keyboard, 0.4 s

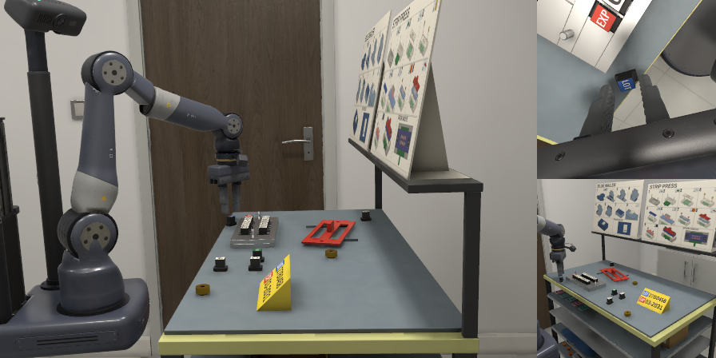R -112 285 1406, 0 100 0, -68 0 -73, 31. Base. Camera 342, -1 15 99, 100 4 0

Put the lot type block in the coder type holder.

> f8 q1
